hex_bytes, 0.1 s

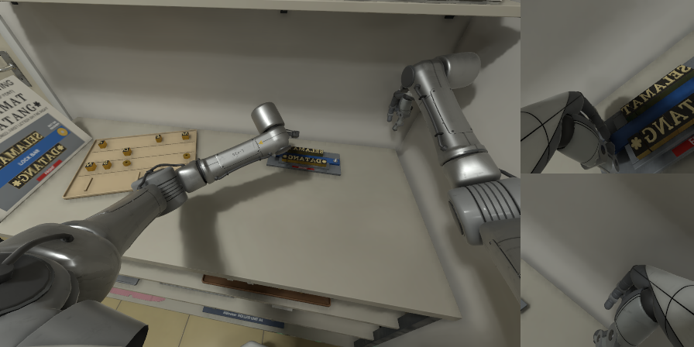R 443 405 642, 0 100 0, 9 0 100, 21, tips 14 25 134, 16 77 135, 7 47 80, -11 43 71. L 56 541 653, 0 100 0, -20 0 -98, 0, tips 18 -40 122, 19 -64 124, 7 -48 70, -11 -46 62. Base. Head 18 45. Camera 1371, 0 71 70, 100 0 0

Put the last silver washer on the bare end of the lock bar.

800800800800800800CD2800800800800800800800800800800800800800800800800800800F7B7F981F7FF7FA7E77FF80080782080080781A800800800800800
